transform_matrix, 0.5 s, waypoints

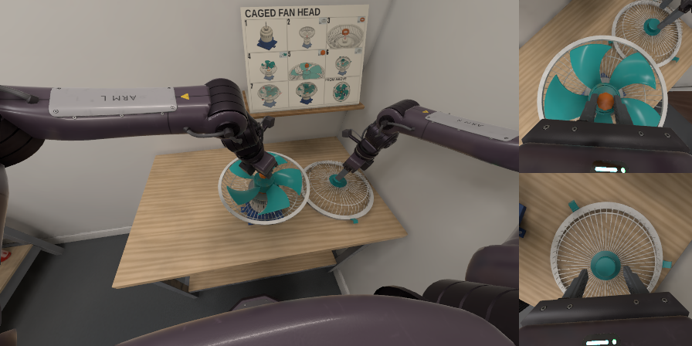R 527 -429 106, 16 11 -98, 56 -83 0, 65. L 484 -91 223, 24 -31 -92, -79 -62 0, 29. Base. Head -10 49. Camera 133 -16 631, 65 -11 -76, -17 -99 0
right matrix: 0.810 0.563 0.164 0.527 0.552 -0.826 0.113 -0.429 0.199 -0.001 -0.980 0.106; gripper: 0.065
left matrix: 0.570 -0.785 0.242 0.484 -0.722 -0.619 -0.310 -0.091 0.393 0.002 -0.920 0.223; gripper: 0.029
base: 0.000 0.000 0.000
head: -0.173 0.851

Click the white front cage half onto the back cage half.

right matrix: 0.809 0.563 0.167 0.528 0.552 -0.826 0.113 -0.427 0.202 0.001 -0.979 0.074
left matrix: 0.567 -0.785 0.248 0.486 -0.718 -0.619 -0.318 -0.091 0.403 0.002 -0.915 0.217; gripper: 0.000
